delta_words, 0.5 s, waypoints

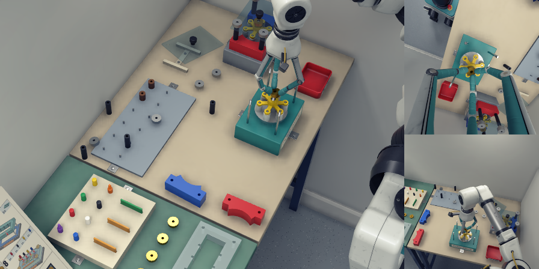R 236 1297 1137, 0 100 0, -82 0 57, 15, tips 0 -16 197, 10 9 198, -9 8 198. Base. Camera 1439, 3 80 60, 100 -4 0

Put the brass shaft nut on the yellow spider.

R right 2 up 1 tipaway 10 ccw 4 tipleft 17 close 15t500516495i481486491m518486491 B500500500
